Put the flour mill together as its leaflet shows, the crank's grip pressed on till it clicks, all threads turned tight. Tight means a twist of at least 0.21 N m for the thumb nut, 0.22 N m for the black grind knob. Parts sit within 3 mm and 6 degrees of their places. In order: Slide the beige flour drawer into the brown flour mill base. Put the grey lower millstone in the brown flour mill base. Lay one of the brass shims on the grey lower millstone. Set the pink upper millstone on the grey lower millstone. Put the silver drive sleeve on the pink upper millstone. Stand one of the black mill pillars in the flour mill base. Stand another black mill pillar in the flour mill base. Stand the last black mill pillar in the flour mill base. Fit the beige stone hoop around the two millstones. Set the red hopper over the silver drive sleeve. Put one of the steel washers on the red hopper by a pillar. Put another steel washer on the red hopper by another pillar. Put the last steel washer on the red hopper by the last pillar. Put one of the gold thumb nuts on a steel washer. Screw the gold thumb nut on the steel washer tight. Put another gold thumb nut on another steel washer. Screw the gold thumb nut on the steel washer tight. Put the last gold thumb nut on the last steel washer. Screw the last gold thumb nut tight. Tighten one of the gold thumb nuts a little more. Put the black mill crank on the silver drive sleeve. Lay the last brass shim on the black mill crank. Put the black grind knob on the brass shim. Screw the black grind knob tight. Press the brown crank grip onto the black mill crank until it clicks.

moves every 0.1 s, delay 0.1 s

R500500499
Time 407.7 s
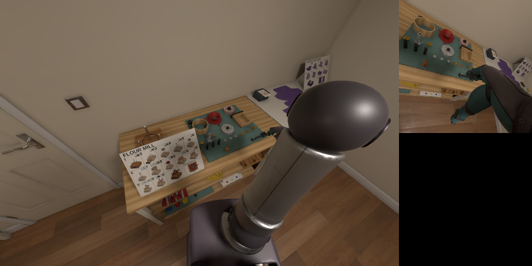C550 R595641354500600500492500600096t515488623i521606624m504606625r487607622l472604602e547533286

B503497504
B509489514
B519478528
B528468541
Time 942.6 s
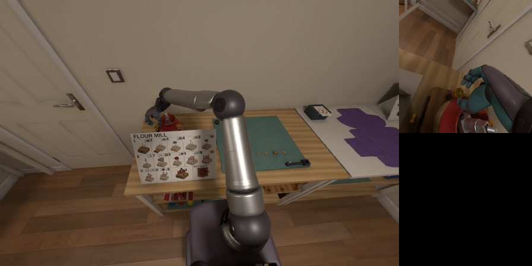C549 R435645391501600501402500521033t515523625i524571625m506571625r490540566l479539559e525565332

R502514498499499501500
R501510498
hold
hold
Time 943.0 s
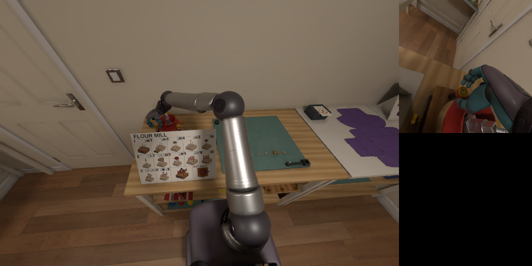C549 R435650390500600500402500520033t515523625i524571625m506571625r490540566l479539559e525567333

Rt500506499i500497500m500495500
R502499499t500506499
Rt500505500i500496500
Rt500498500i500497500m500495500
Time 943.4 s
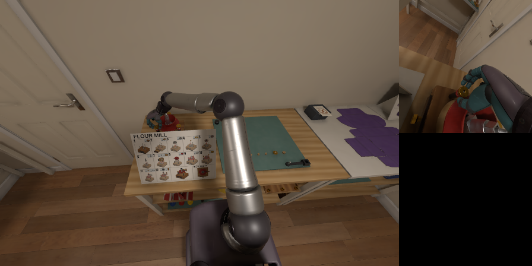C549 R435651390500600500402500520027t515526624i524569625m506568625r490540566l479539559e525568334

Ri500497500m500495500
Ri500496500m500499500
Rt500499500m500501499
Rt500501500i499501500m500498499
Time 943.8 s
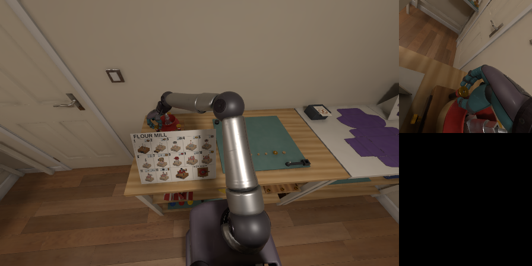C550 R429650391500600500402500520026t515525624i524565625m506566625r490540566l479539559e519567334

Rt501513497i499495498m500492497r500500499l500500499
Rt502525492i498489496m499486495r500500497l501500497
Rt503532488i498484495m499483493
Rt503530488r500500497
Rm499483493r500500497l501501497
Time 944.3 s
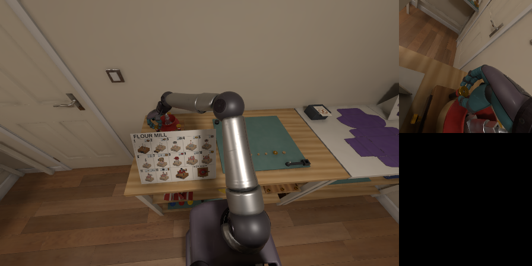C550 R429650391500600500402500519020t515529623i524564625m506563625r490540564l479539557e519567334

Rt504529488
Ri497485495r500500497
Rr500500497l500500498
hold
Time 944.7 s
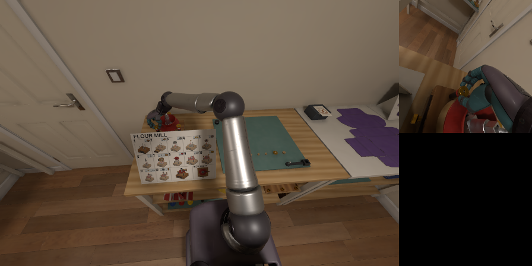C550 R429650391500600500402500519019t514530623i524564625m505563625r490540561l479540554e519567334

hold
Rr500501498l500501498
hold
R502499500
Rr499501499l500501499
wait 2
R502499500500507500500r500502499
